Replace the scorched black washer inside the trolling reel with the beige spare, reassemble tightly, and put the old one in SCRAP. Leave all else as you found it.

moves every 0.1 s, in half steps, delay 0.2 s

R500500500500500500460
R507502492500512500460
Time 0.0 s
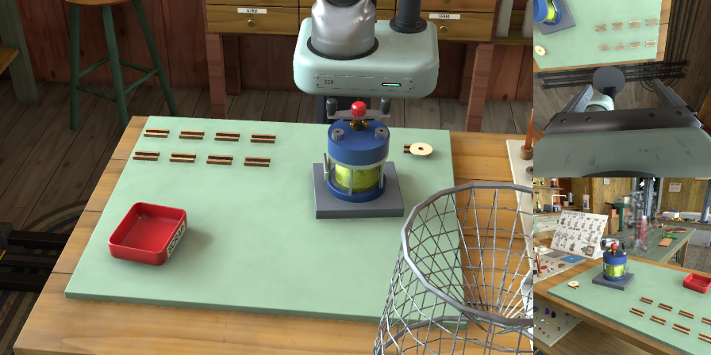C537 R467636576500600500401500515110e524576647

R518506481500534500460
R535512467500556500464
R552516449500574500500
R564520438500584500500
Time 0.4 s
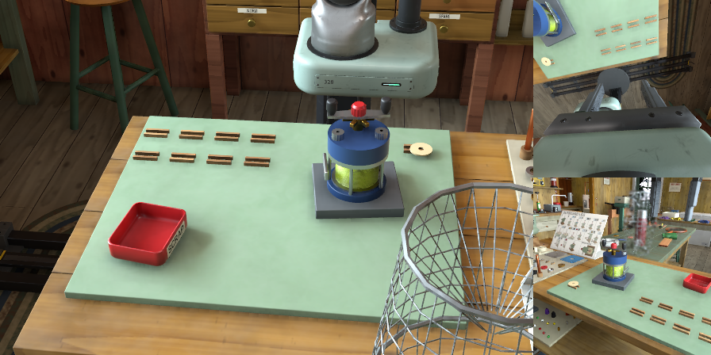C537 R469637574500600500405500532052e524576646

R568524434500588500500
R570524433500590500500
R570524433500590500500
R569524432498590501500
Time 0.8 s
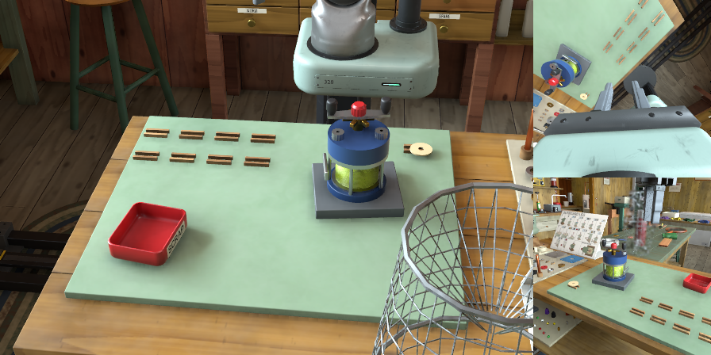C537 R483641560500600500443500582034e525577641

R569526432497590500500
R572526432499590498500
R570526433499588498500
R568526434500588500500
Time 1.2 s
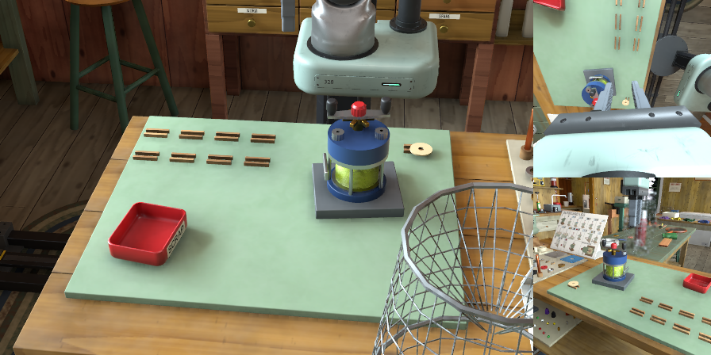C537 R499647545500600500508500600034e526579632

R568528434500588500500
R568530434498590501500
R564530438498590501500
R550526450497578500500
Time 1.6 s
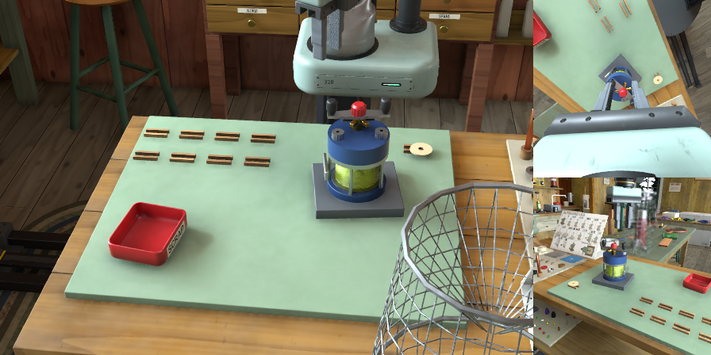C537 R514653530500600501568499573034e530583620

R535524467499562498500
R517516482500538500500
R507508492500516500500
hold
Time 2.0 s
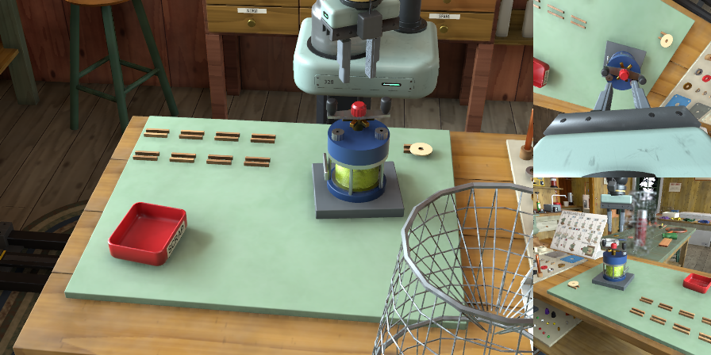C537 R524659521500600500596500528034e536588610

hold
R500502500
R501510502500510500500
R500520503500522500500
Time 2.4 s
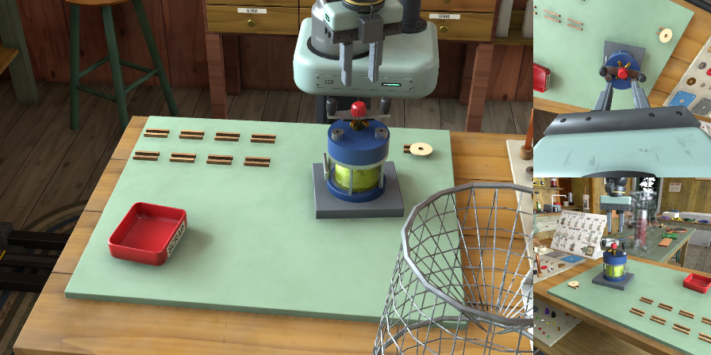C537 R525659520500600500597500525034e536588609

R501532504500526500500
R502542506500526500500
R501546504498516501500
R498546501
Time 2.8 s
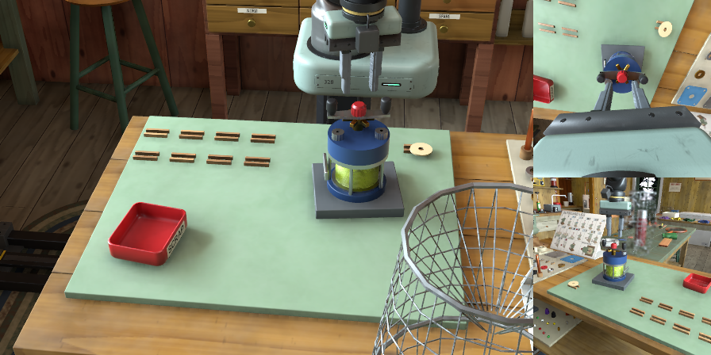C537 R525665521500600500600500509034e537588609

R500532500
R500518500
R501508502
hold
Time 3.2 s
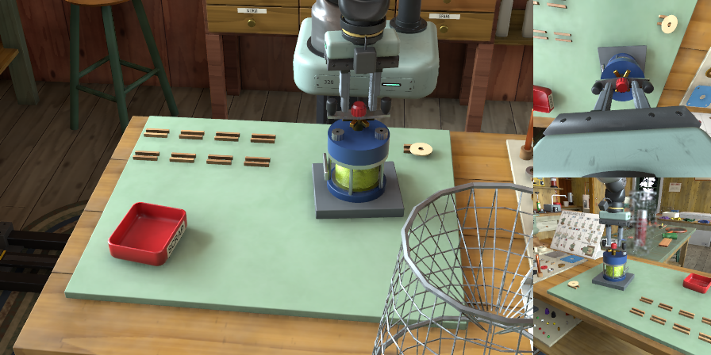C537 R525673522499600500600501504034e538589608

hold
hold
R499498498500500500466
hold
R500500500
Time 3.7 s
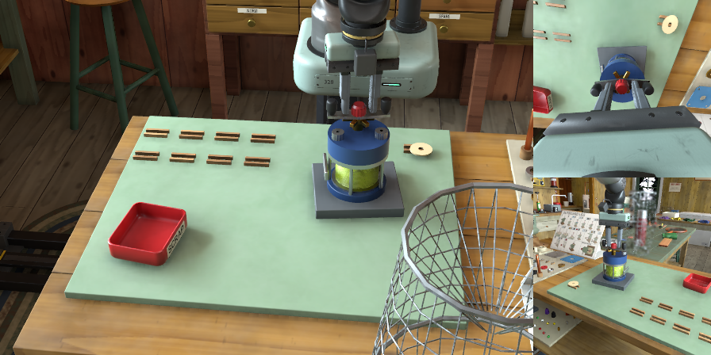C537 R525674522499600500600501505034e538589608

hold
R500500500500496500500
R500500500500488500500
R500500500500472500500
R500500500500452500500
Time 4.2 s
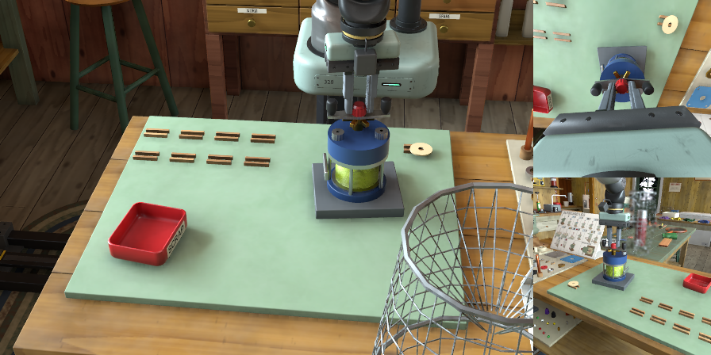C537 R525674522499600500600501507023e538589608

R500500500500432500500
R500500500500412500500
R500500500500400500500
R499500498500396500500
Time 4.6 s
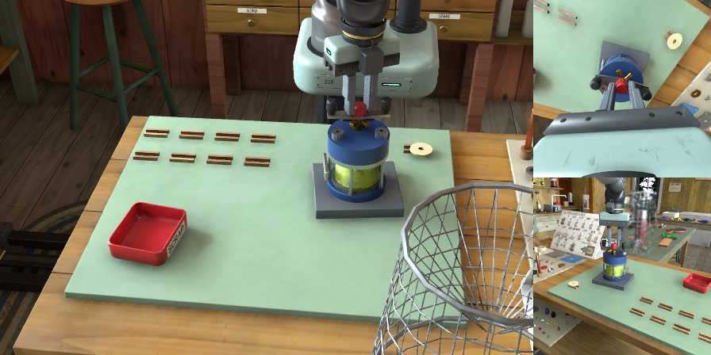C537 R525674522500600500592501540023e536589608

R499500498501396502500
R499500498501396502500
R499500498500396500500
R499500498500394500500
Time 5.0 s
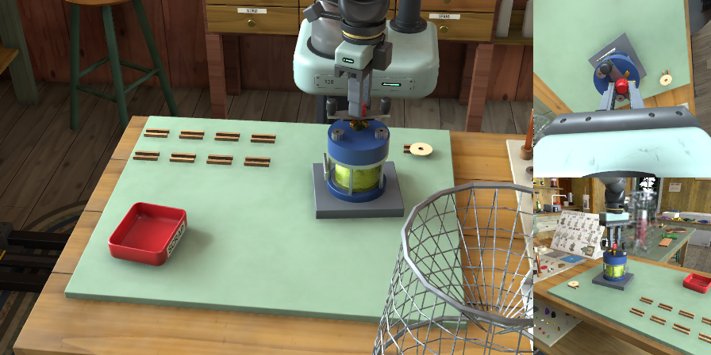C537 R525673522500600500538500593023e532589608

R499500498501394502500
R498500497501396502500
R498500497500396500500
R498500497500396500500
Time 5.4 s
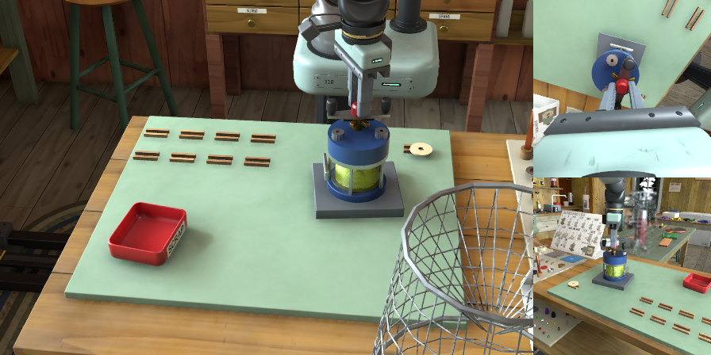C537 R525673522500600500459500591023e529588609

R498500497500396503500
R498500497500396503500
R499500496498396501500
R499500496498394501500
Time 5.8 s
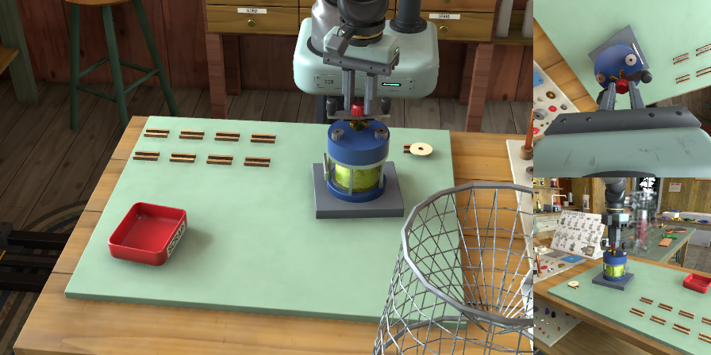C537 R525673522500600500403500526023e524589609

R499500496498394501500
R499500496498396501500
R500500497498396501500
R500500497498396501500
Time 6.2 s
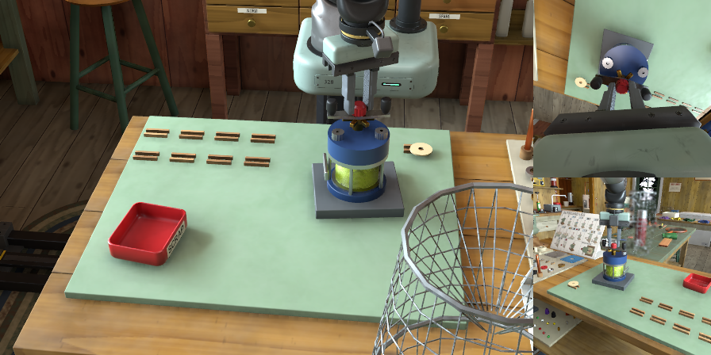C537 R525673522501600500409501457023e521589608

R500500497498396501500
R500500497498396501500
R500500497498396501500
R500500497498394501500e473506500
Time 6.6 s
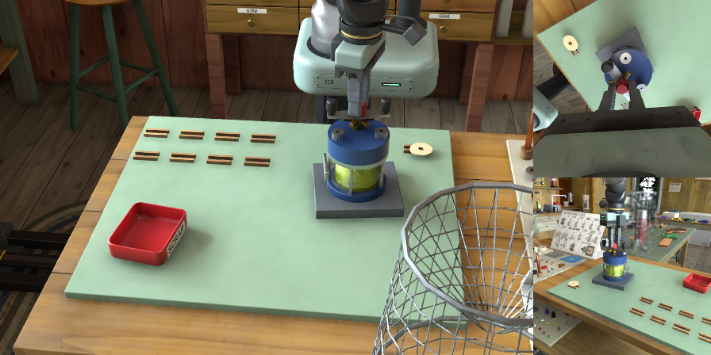C537 R525673522500600501467501406023e517590608

R502500499497394500500
R502500499497396500500
R502500499499396498500
R502500499499396498500
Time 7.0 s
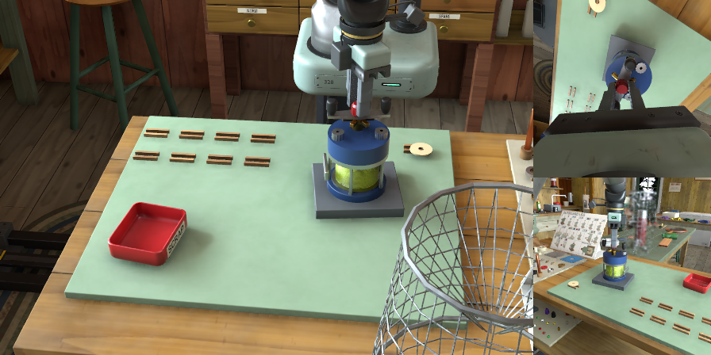C537 R525673522500600501545501411023e511591608

R500500500499420498500
R500500500499462498500
hold
hold
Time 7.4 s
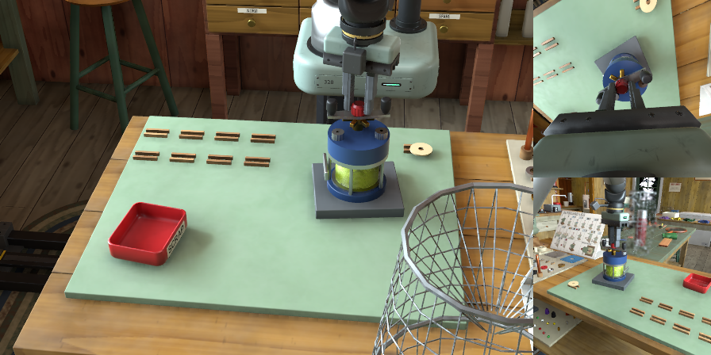C537 R525673522500600500593501463023e506593607

R500500500499500498510
R500500500499500498508
hold
hold
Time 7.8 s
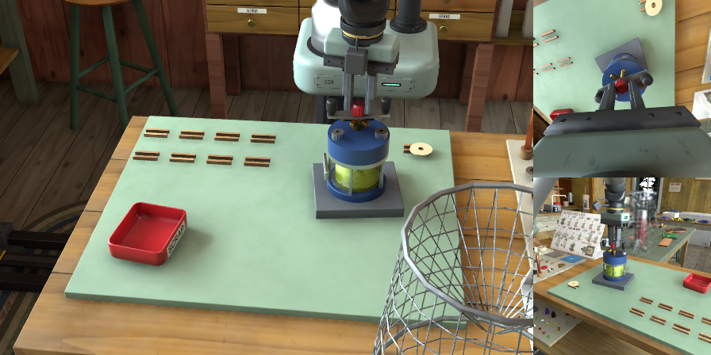C537 R525673522500600500594500467033e506593607

R500500500500508500500
R500500500500548500500
R502500499500590500500
R502500499500606500500
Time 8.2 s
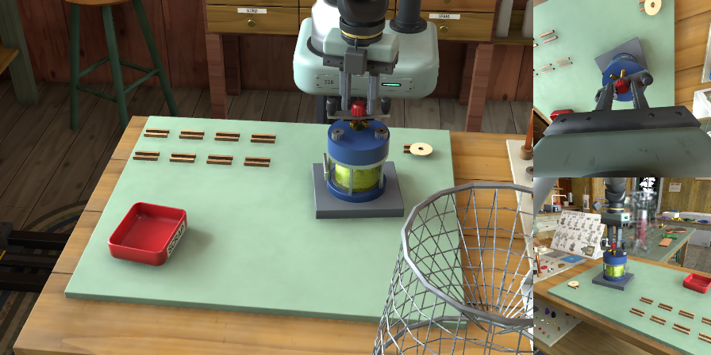C537 R525673522500600500593500464031e506593608

R500500500500610500500
R498500501500612500500
R500500500500612500500
R500500500500610500500
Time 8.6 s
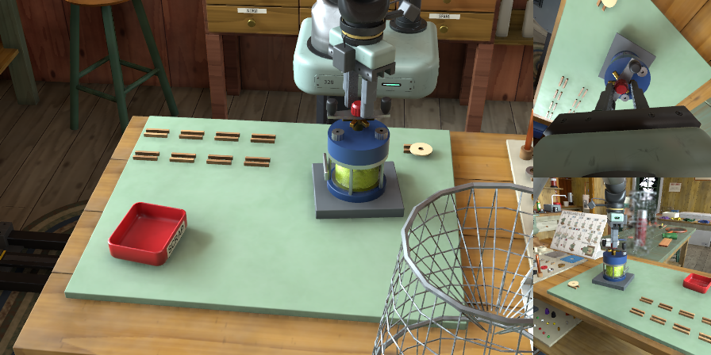C537 R525673522500600500544500410031e512591608

R500500500500610500500
R500500500500610500500
R500500500500612500500
R500500500499612498500
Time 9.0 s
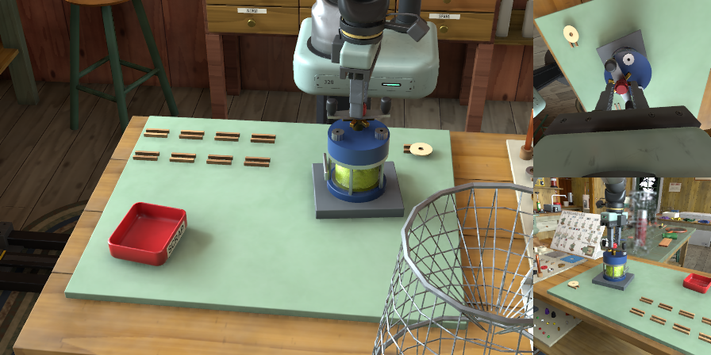C537 R525673522500600500453500412031e518589608

R500500500499610498500
R500500500500610500500
R503500500500612500500
R500500500500612500500
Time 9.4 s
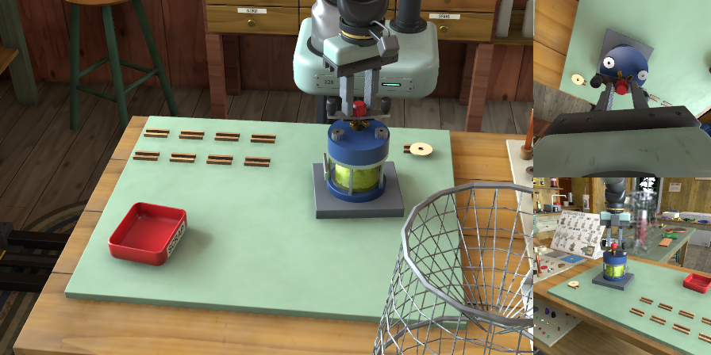C537 R525673522500600499405500467031e522589609

R500500500500610500500
R500500500500610500500
R500500500499610498500
R500500500499610498500
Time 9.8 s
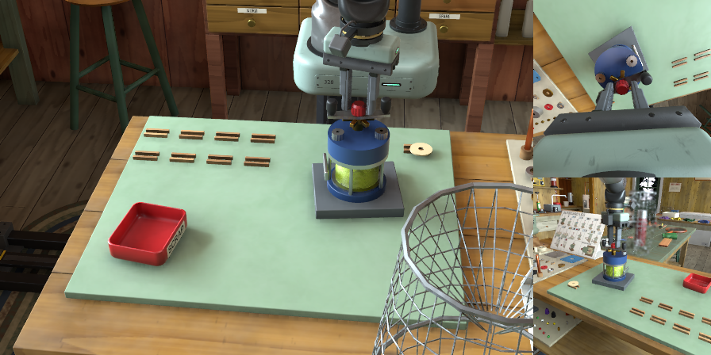C537 R525673522500600500413500549031e526589608

R500500500500612500500
R500500500500610500500
R500500500500610500500
R500500500500612500500e512500499
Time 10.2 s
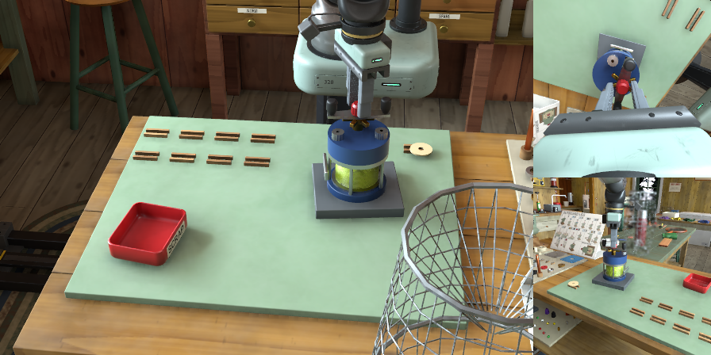C537 R525673522500600500490500599031e532589608

R502500499499612498500
R498500501499612498500
R500500500500604500500
R500500500500564500500
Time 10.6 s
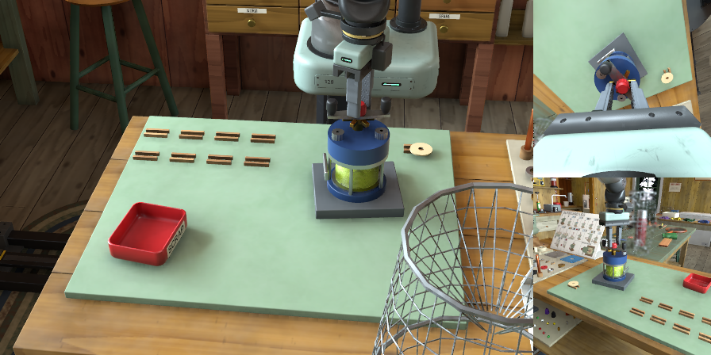C537 R525673522500600500560500580031e534589608

hold
R500500500500502500500
hold
R500500500500500500469
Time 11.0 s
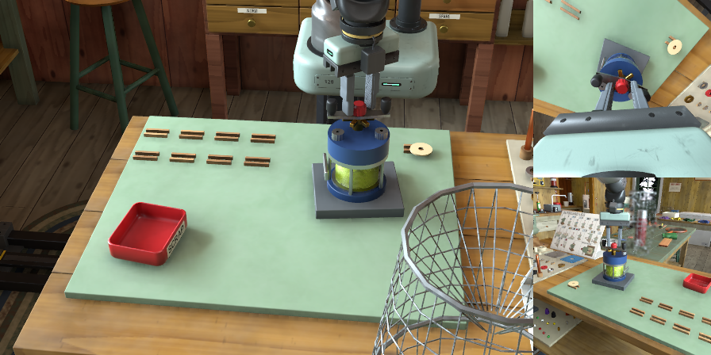C537 R525673522500600500591500542031e536589608

hold
hold
hold
R500500500500492500500
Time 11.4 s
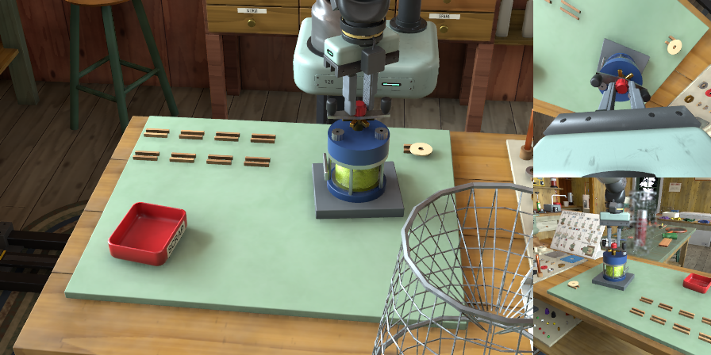C537 R525673522500600500591500542023e536589608

R500500500500456500500
R500500500500418500500
R498500501500400500500
R497500500501396502500
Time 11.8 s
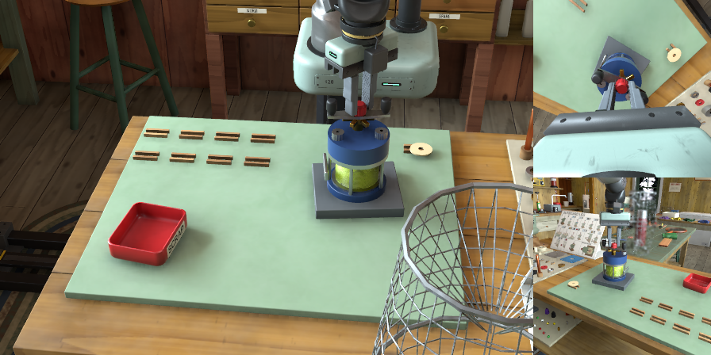C537 R525673522500600500579500562023e536589608

R497500500500396503500
R499500498498396501500
R499500498498398501500
R498500497498396501500
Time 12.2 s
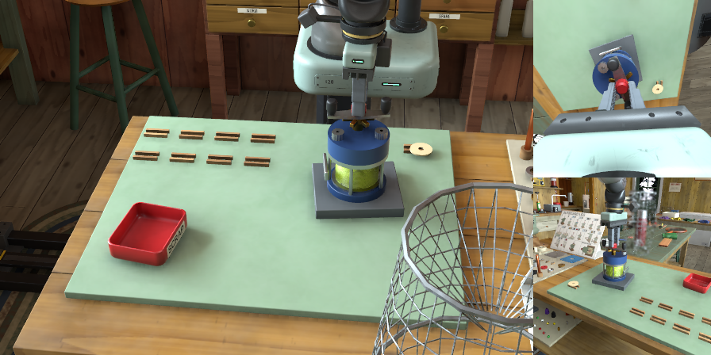C537 R525673522500600500512500599023e532588608

R498500497498396501500
R498500497498398501500
R498500497498398501500
R498500497498396501500
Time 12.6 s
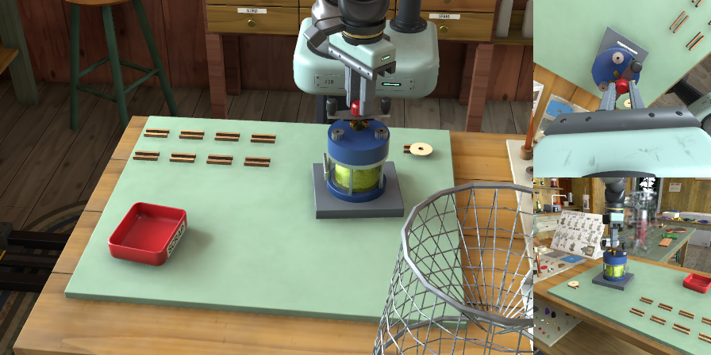C537 R525673522500600500438500578023e528588608

R499500496498396501500
R499500496498396501500
R499500496498396501500
R499500496498396501500
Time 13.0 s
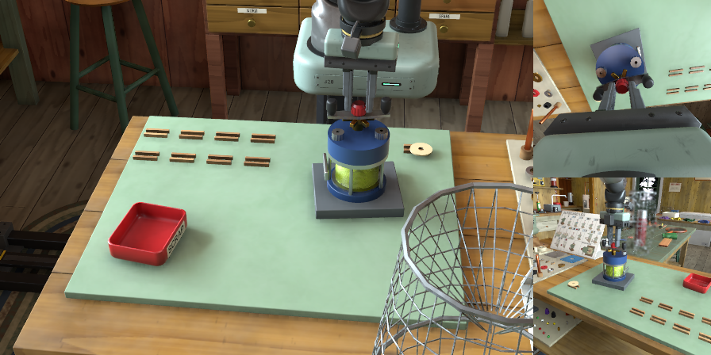C537 R525673522500600500400500501023e523589608

R499500496498396501500
R499500496498396501500
R500500497498398501500
R502500496498398501500
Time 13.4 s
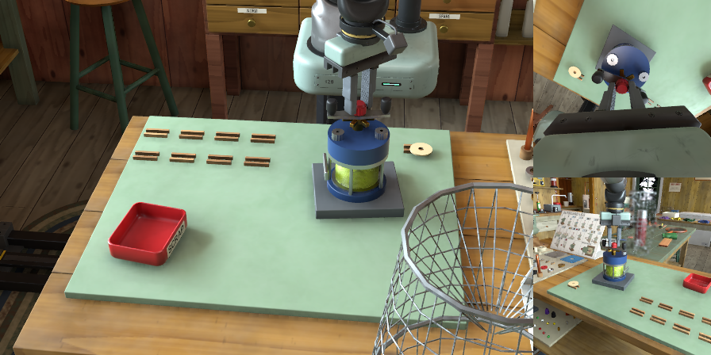C537 R525673522500600500422500437023e520589608

R502500496498396501500e473506500
R500500497500396500500
R500500497500396500500
R502500499500396500500
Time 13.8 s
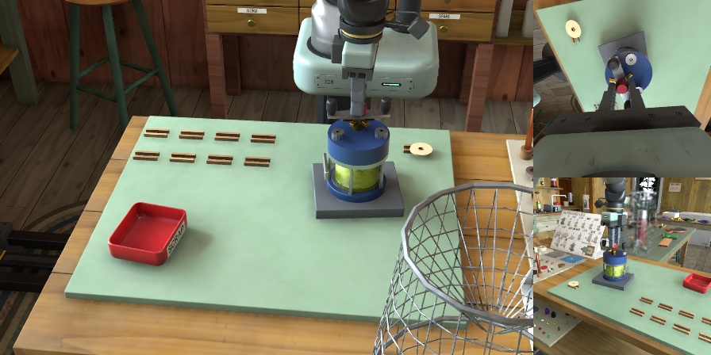C537 R525673522500600500489500401023e516590608

R502500499500396500500
R502500499500396500500
R502500499500396500500
R502500499500404500500
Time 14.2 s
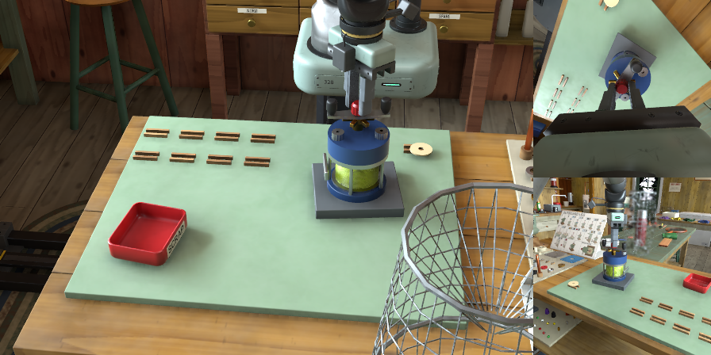C537 R525673522500600500563500423023e510591608

R500500500500440500500
hold
R500500500
R500500500500500500500
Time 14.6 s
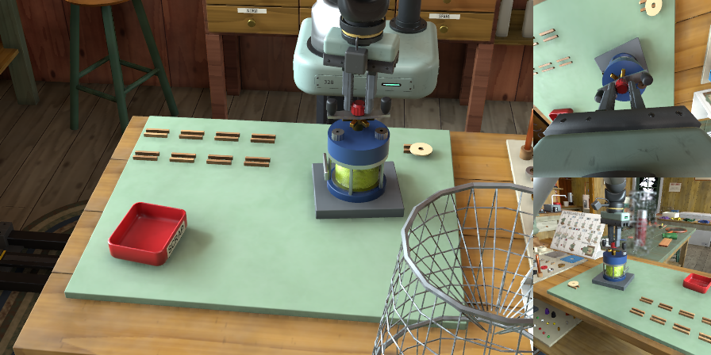C537 R525673522500600500595500468023e506593608

R500500500500500500510
R500500500500500500508
hold
hold
R500500500500508500500
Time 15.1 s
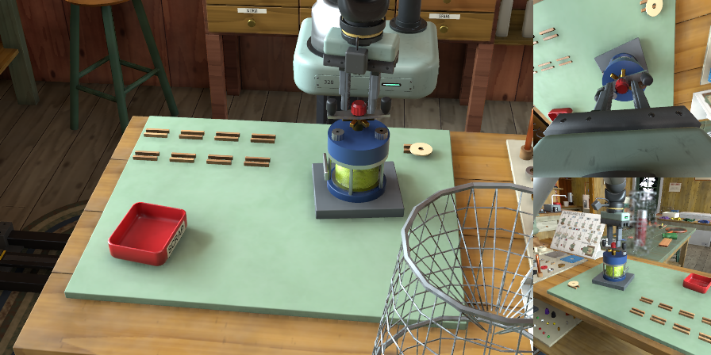C537 R525673522500600500595500469031e506593608

R500500500500548500500
R500500500500590500500
R501500502500608500500
R500500500500610500500
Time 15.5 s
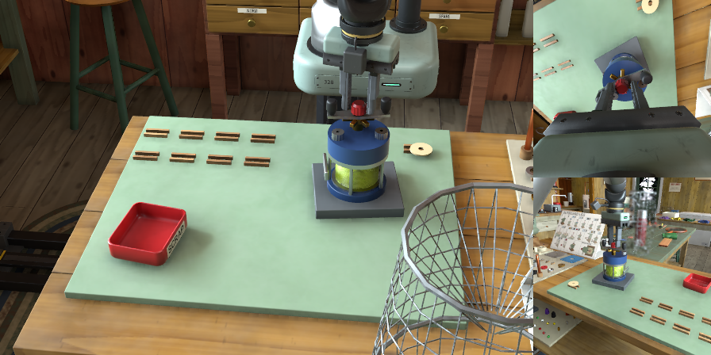C537 R525673522500600500589500454031e507592608

R500500500500610500500
R500500500500612500500
R500500500500612500500
R500500500500610500500
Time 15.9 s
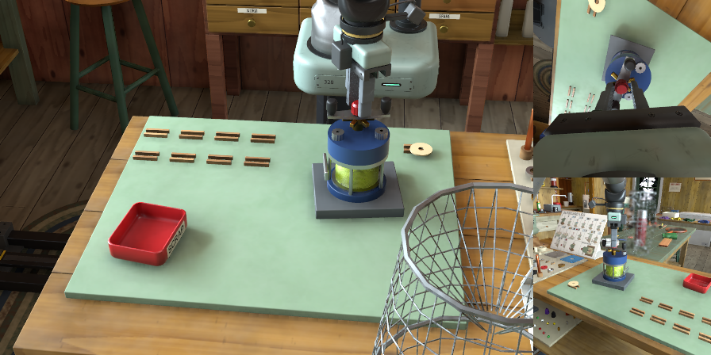C537 R525673522500600500526500403031e513590608

R500500500500610500500
R500500500500612500500
R500500500500612500500
R500500500500612500500
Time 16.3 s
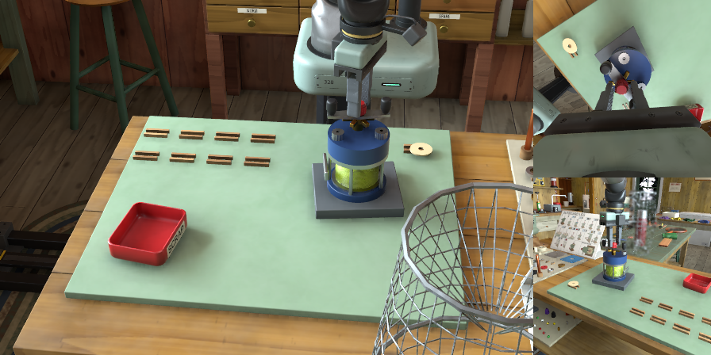C537 R525673522500600500445500417031e518589608

R500500500500612500500
R500498500500612500500
R500498500500610500500
R500500500500610500500
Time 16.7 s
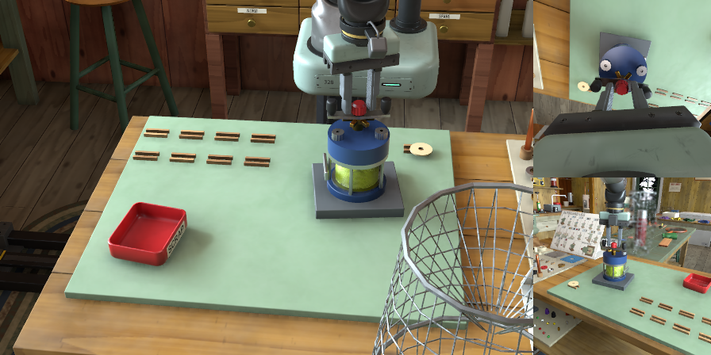C537 R525673522500600500401500487031e523589608

R502502499500612500500
R500500500500612500500
R500500500500612500500
R500500500500612500500
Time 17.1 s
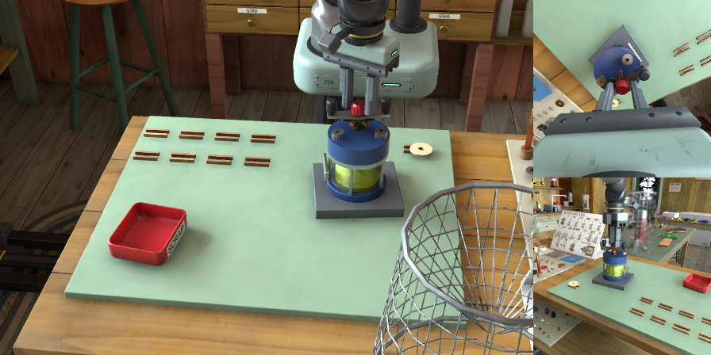C537 R525673522500600500432500574031e528589608

R500500500498612501500
R501500502498610501500
R501500502500610500500
R500500500499612498500e510500497
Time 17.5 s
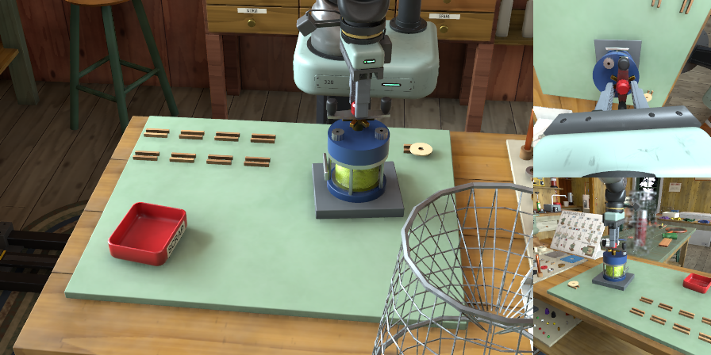C537 R525673522500600500500500600031e532589608

R499500498500612500500
R500500500500604500500
R502502499500564500500
R500500500500522500500
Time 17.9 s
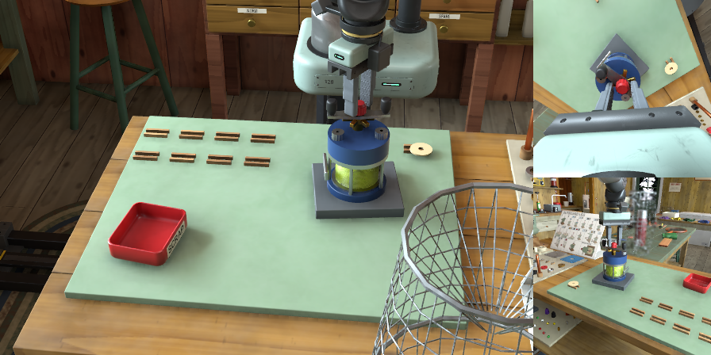C537 R525673522500600500575500566031e535589608

hold
hold
R500500500500500500469
hold
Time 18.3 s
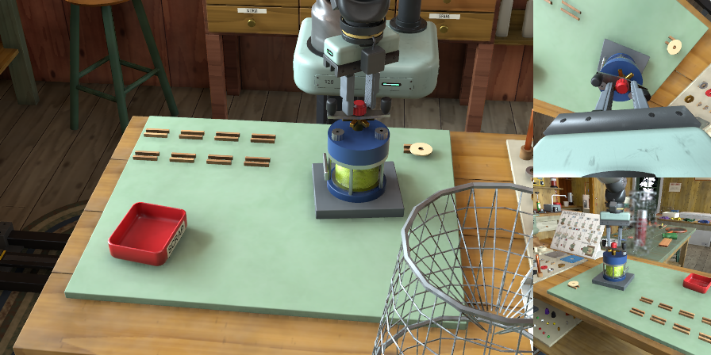C537 R525673522500600500591500542031e536589608

R498500501
hold
R498500501500492500500
R498500501500456500500
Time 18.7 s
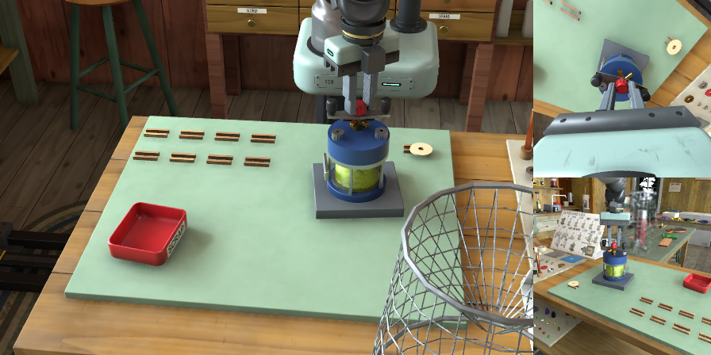C537 R525673522500600500591500542023e536589608

R498498501500418500500
R498498501500402500500
R498498501500398500500
R497498500500398500500
